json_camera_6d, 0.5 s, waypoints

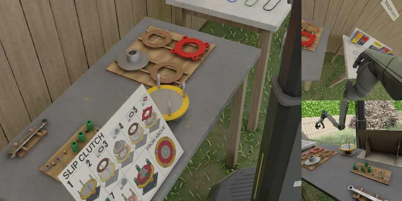R 560 -427 1738, 7 72 69, -45 -59 67, 32, tips 21 21 133, 21 91 132, 8 53 90, -13 48 80. Base. Camera 1149, -6 -72 -69
{"arm": {"position": [0.560, -0.427, 1.738], "rotation": [-0.891, 0.355, -0.283, -0.449, -0.594, 0.668], "gripper": 0.032, "thumb": [0.021, 0.021, 0.133], "index": [0.021, 0.091, 0.132], "middle": [0.008, 0.053, 0.090], "ring": [-0.013, 0.048, 0.080]}, "base": [0.000, 0.000, 0.000]}

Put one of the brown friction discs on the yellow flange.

{"arm": {"position": [0.438, -0.352, 1.726], "rotation": [-0.816, 0.434, -0.382, -0.575, -0.540, 0.615], "gripper": 0.025, "thumb": [0.022, 0.028, 0.129], "index": [0.023, 0.083, 0.129], "middle": [0.008, 0.052, 0.088], "ring": [-0.013, 0.048, 0.080]}, "base": [0.000, 0.000, 0.000]}
